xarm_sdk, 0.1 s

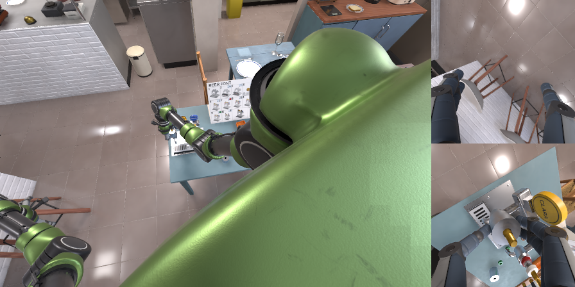R 620 -246 963, 13 -24 -96, 47 -84 27, 40, tips 0 -28 145, 12 29 147, -12 29 147. L 689 442 1044, 45 16 -88, -89 4 -45, 126, tips 0 75 145, 12 -74 147, -12 -74 147. Base. Head -48 63. Camera 80 -46 1816, 30 -34 -89, -74 -67 0
right.set_servo_cartesian([620.4, -245.6, 963.5, 164.1, -0.1, 29.3])
right.set_gripper_position(267)
right.move_thumb(0.0, -28.0, 144.7)
right.move_index(11.5, 28.8, 146.7)
right.move_middle(-11.5, 28.7, 146.6)
left.set_servo_cartesian([688.8, 442.3, 1044.0, -153.0, 9.4, -87.8])
left.set_gripper_position(850)
left.move_thumb(0.0, 75.2, 145.4)
left.move_index(11.5, -74.1, 146.5)
left.move_middle(-11.5, -74.1, 146.5)
base.move(0.0, 0.0, 0.0)
head.move(-47.8, 63.0)

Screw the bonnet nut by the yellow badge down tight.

right.set_servo_cartesian([620.0, -248.0, 963.7, 163.6, -0.1, 24.8])
right.set_gripper_position(168)
right.move_thumb(0.0, -8.7, 138.8)
right.move_index(11.5, 12.6, 141.5)
right.move_middle(-11.5, 12.0, 141.7)
left.set_servo_cartesian([688.4, 442.4, 1044.2, -152.9, 9.4, -87.7])
base.move(-0.1, 0.1, 0.0)
